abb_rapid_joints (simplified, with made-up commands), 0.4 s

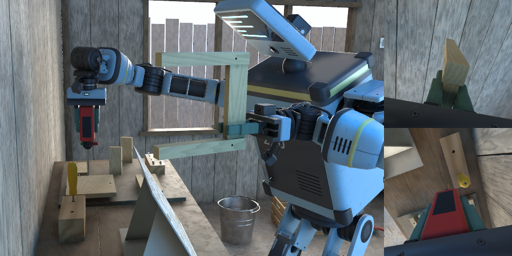R joints 121 45 -81 69 -90 106 145, 587 -365 1102, 1 0 -100, 87 -50 1, 42. L joints 99 62 -68 137 6 -69 -102, 550 231 1207, 100 -10 2, 10 100 0, 15. Torso joints 442. Base. Camera 1171 931 1405, -59 -78 -21, -80 60 2
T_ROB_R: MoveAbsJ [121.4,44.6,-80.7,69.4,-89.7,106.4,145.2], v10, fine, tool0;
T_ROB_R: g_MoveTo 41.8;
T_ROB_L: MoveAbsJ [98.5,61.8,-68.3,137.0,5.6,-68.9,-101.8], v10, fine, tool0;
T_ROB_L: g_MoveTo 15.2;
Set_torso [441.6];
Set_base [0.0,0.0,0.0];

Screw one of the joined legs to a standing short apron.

T_ROB_R: MoveAbsJ [121.5,44.6,-80.6,69.5,-89.7,106.5,145.2], v40, fine, tool0;
T_ROB_R: g_MoveTo 30.2;
T_ROB_L: MoveAbsJ [98.4,61.8,-68.3,137.1,5.3,-68.9,-101.7], v40, fine, tool0;
T_ROB_L: g_MoveTo 0.3;
Set_base [0.0,0.0,-1.2];
